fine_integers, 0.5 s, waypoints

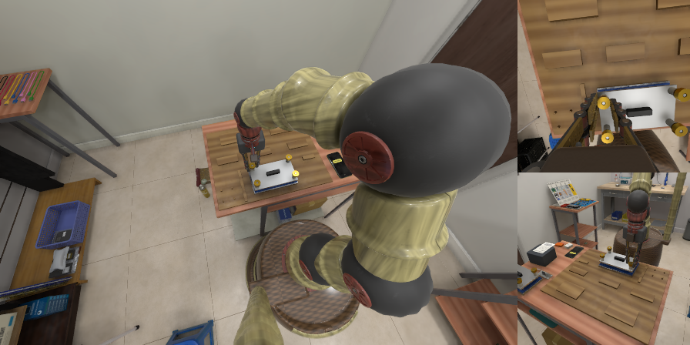R 427 122 101, -1 0 -100, -1 -100 0, 25. Camera 37 179 760, 46 -10 -88, -21 -98 0
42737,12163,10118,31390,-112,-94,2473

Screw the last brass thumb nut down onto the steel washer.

42935,12137,10122,31378,-368,-101,3791
